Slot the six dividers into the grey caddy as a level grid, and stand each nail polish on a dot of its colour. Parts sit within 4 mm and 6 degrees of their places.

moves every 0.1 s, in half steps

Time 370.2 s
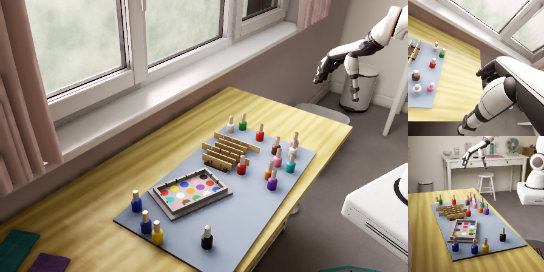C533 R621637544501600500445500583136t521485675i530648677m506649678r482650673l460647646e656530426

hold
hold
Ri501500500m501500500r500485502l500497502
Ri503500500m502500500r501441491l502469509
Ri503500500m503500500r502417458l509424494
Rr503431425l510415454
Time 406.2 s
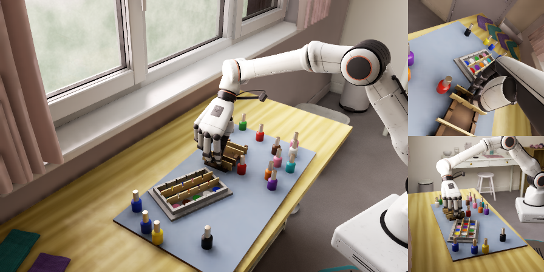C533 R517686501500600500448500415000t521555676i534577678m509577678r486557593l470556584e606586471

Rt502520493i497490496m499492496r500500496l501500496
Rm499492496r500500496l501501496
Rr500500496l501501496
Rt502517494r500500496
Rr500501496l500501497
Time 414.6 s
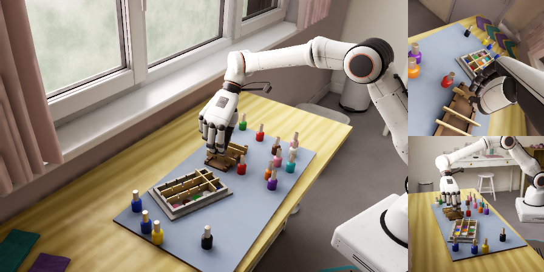C533 R521681507500600500447500415010t521551676i534582678m509582677r486557594l469556584e608585473

R503522500
R503516500
R503510500
hold
hold
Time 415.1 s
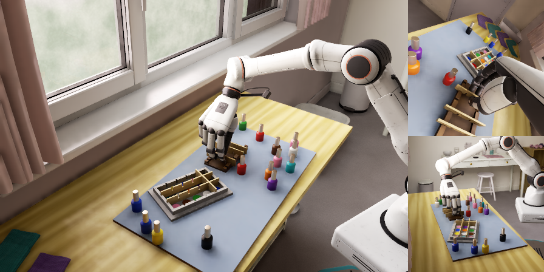C533 R521686507500600500447500415010t521551676i534582678m509582677r486557594l469556584e608586473

hold
Rt500503500i500496500m500496500
hold
Rt500503500i500496500m500496500
Rt500503500i500496500m500496500
Ri500496500m500496500
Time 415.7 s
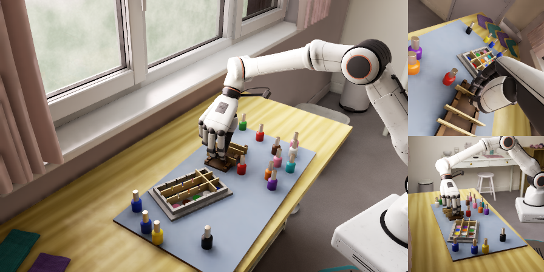C533 R521686507500600500447500415003t521554676i534578678m509578678r486557594l469556584e608586473

Rt500498500i500495500m500501500
Rt501506498i499498499m500498498r500501499
Rt501514496i498496498m500494497r500500496l501501496
Rt502521493i498493496m499491496
Rt502518493r500500496
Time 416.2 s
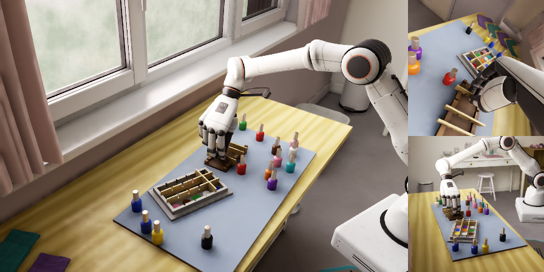C533 R521686507500600500447500415000t521556676i533576678m509577677r486557590l470557581e608586473

Rt502517494i498491497m499490496r499500496l501501497
Rr499500496l501501497
Rr500501496l500501497
Rr500501496l500501497
hold
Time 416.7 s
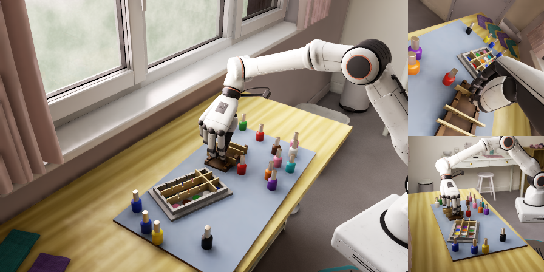C533 R521686507500600500447500415000t521556676i533576678m509576678r486557585l470558576e608586473

R503488500r500501496l500501497
R503472500
R494454485500504500500r500502498l500501497
R480444460499512502500
R466452432498520503500i498491496r499502499
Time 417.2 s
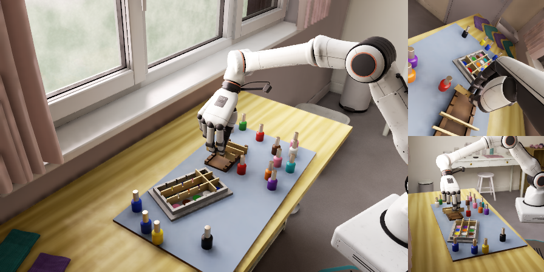C533 R519678504500600499443500418000t521556676i533576678m509576678r486559580l469560572e610583470

R457470415498526503500
R451488405496530502500
R451494403495532504500
R453498407495530504500
R459502419496526505500
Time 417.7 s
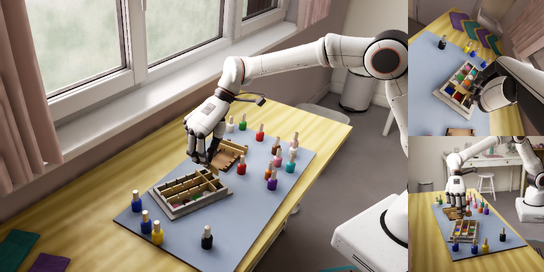C533 R506674479499600496423497436000t521556676i533576678m509576678r486560580l469560572e613575457

R469506439498520503500
R481508458498514503500
R490508477498508503500
R497504490
hold
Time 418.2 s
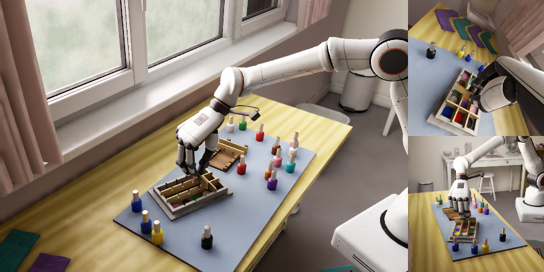C533 R500676469497600495417495445000t521556676i533576678m509576678r486560580l469560572e613573452

hold
hold
R503500500
R501504498500500503500
R501508498
R501510498
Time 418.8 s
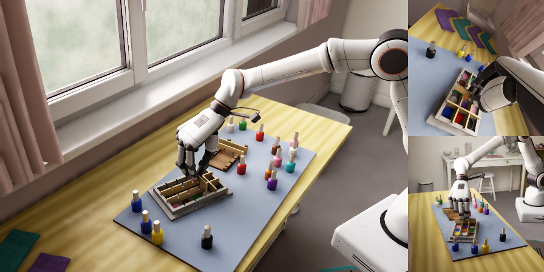C533 R500677469496600495417494445000t521556676i533576678m509576678r486560580l469560572e613573452

R500510500
R502510501
R503508500
R503508500498500499500
R500508500
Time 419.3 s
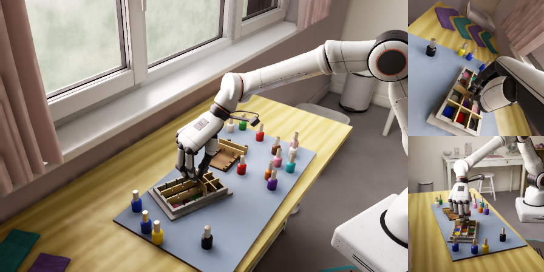C533 R500680469496600495417494445000t521556676i533576678m509576678r486560580l469560572e612574453

R502508501
R503506500
hold
hold
hold
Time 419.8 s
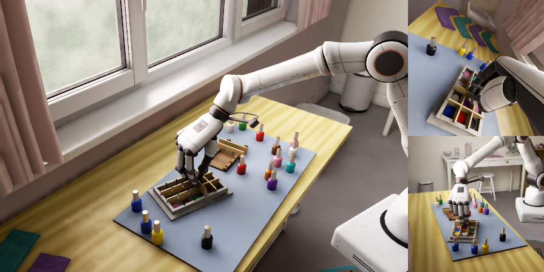C533 R500681469496600494417494445000t522556676i533576678m509575678r486560580l469560572e611575453

Rt500508498i499496499m500495498
Rt499500500i500499500m500499500
Rt500499500i500501500m500501500
R502500501t500499500i500502500m500502500
Rt500499500i500503500m500502500
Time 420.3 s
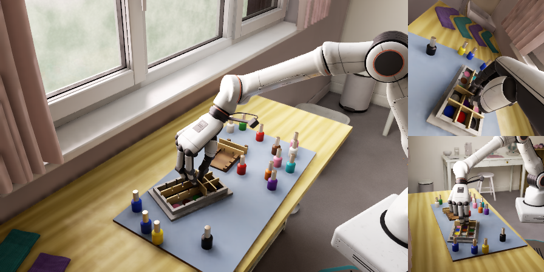C533 R499682469496600494417494445003t521553676i534578678m509577678r486560580l469560572e611575454

Rt500498500i500503500m500503500
Rt500498499m500503500
Rm500503500
Rt500501500
hold
R503492500r501500500l499500500
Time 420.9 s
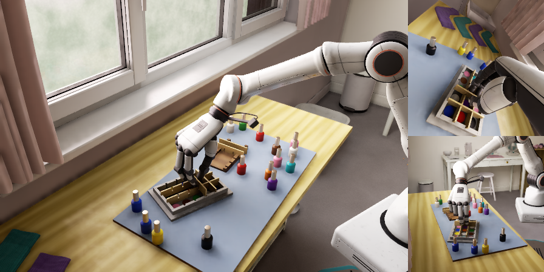C533 R499682469496600494417494445007t521552676i534580678m509581677r486560580l469560572e611575454

R503480500m500499500
R506470502503500500500t500499500i500501500m500502500r501499502l500498504
R511468506507500498500t500498500i500502500r500497509l500499505
R513480510508500496500r499498508l501498505
R514496511508498496500r499499505l502497505
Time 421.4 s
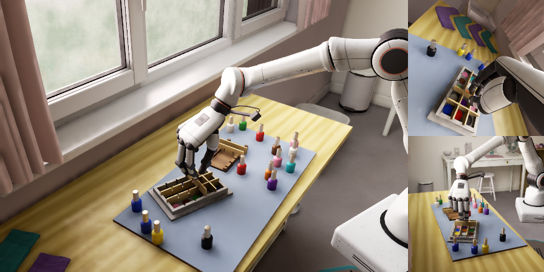C533 R501676470498600498417497445010t521551676i534582678m509582678r486557587l468558577e614573452

R511512508506498495500r499500503l502498505
R506518502r500500503l500501504
R503518500r500500503l500500503
R503518500r500500503l500500502
R503520502m500501501
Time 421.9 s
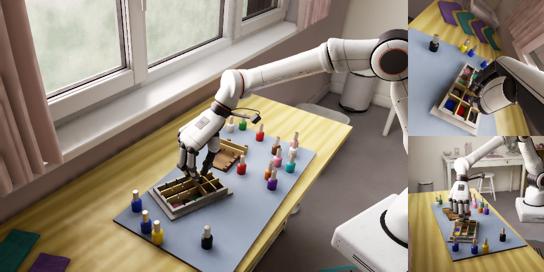C533 R502679471499600501417500444009t521551676i534582678m509581676r486557592l469556583e613573452

R503520502m500502502r500500502l501499501
R503518502m500504503
Ri500502501
Rm500506504
R505518504m500507504
Rm500508504
R504520505i501503501m501509505
R504524505
R504526505i501504501m501510505
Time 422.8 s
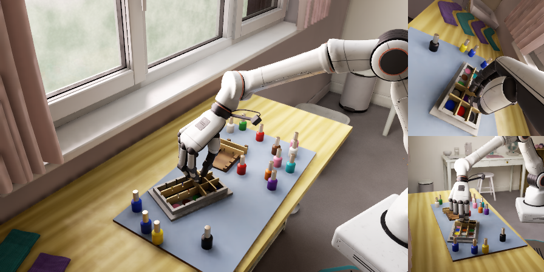C533 R502680471498600500417499444008t521551676i534581678m509579676r486557594l470555584e613573452

R503526502m500511506
hold
Rm500512507
Ri500505502m501513507
R504528505m501514507
R504532505m501515507
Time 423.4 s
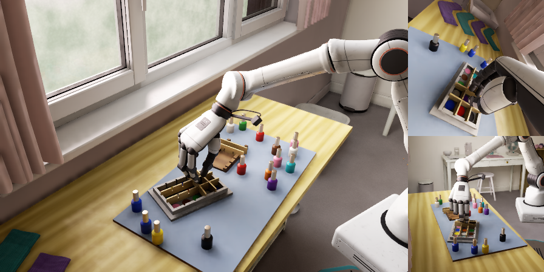C533 R502680471498600501417498444010t521551676i534585679m509579676r486557594l470555584e613573452

R503534502i500502500
Ri500498499m501517508
Ri500497499m501518509
Rm501519509
R504532505m501520510
R504534505m501521510
R504538505m501522511
R504540505m501523511
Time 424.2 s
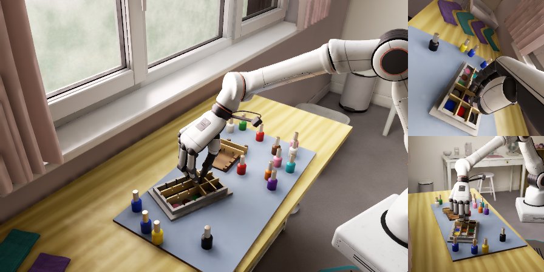C533 R502680471497600501417498444008t521551676i534583678m509578675r486557594l470555584e613573452

Rm501524511
Rm501526512
hold
Rm501527512
R504532505
R504518505i500499500m501528511
R500502507500500493500
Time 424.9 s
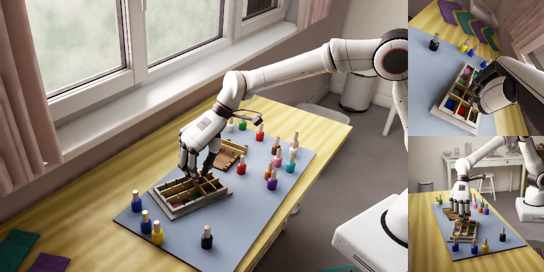C533 R503679472498600502417499444010t521551676i534582678m509582679r486557594l470555584e614573452

R488484509504502495500m501527509
R477476510508502499500m500507502
R472478514516500502500m499483494
R472492514518500503500m499479492
R479500511513502502500m500485494
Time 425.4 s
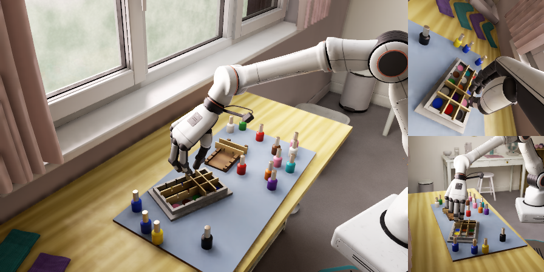C533 R495676475498599512416505445012t521551676i534582678m509586680r486557594l470555584e612574451

R490500507508502503500
R498498503503500502500m500498499
R500498500
hold
hold
hold
